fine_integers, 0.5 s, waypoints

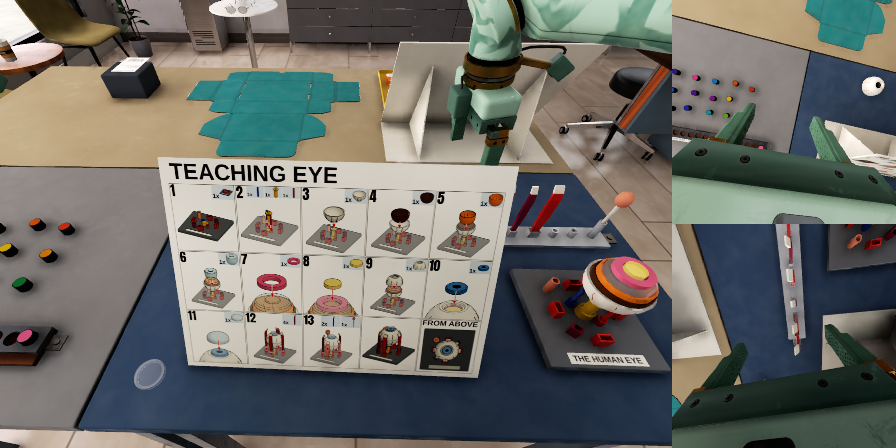R 621 -204 184, 2 -12 -99, -99 -11 -1, 108. L 523 437 339, 42 2 -91, 0 -100 -2, 77. Base. Camera 181 3 487, 67 2 -74, 3 -100 0
62133,-20449,18383,22863,-20393,1435,10820,52259,43675,33866,-30535,18,-6643,7711,0,0,0

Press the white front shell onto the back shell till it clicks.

65300,-14859,17171,28620,-10159,3493,10820,52241,43652,33882,-30540,22,-6648,7711,14,14,3
